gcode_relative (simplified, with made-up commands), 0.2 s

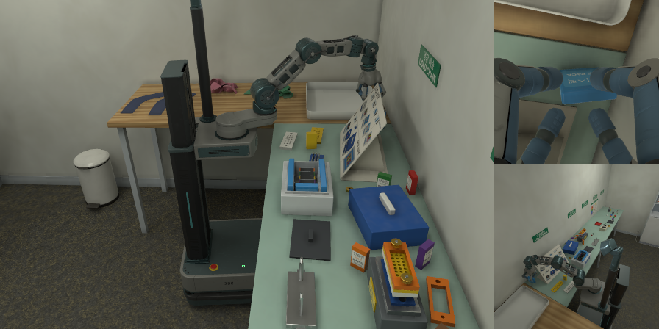R 740 173 996, 17 5 -98, 75 -65 9, 45, tips 0 -32 158, 31 0 157, 0 32 157, -31 0 157. Base. Camera 164 -1702 1789, -2 86 -52, 100 -1 -5

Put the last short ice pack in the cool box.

G91 G1 X8.9 Y-9.0 Z-8.2 A0.0 B0.0 C0.0 S52.2
M100 (thumb) 0.0 -4.9 0.0
M100 (index) 6.2 0.0 0.4
M100 (middle) 0.0 5.9 0.0
M100 (ring) -6.2 0.0 0.4
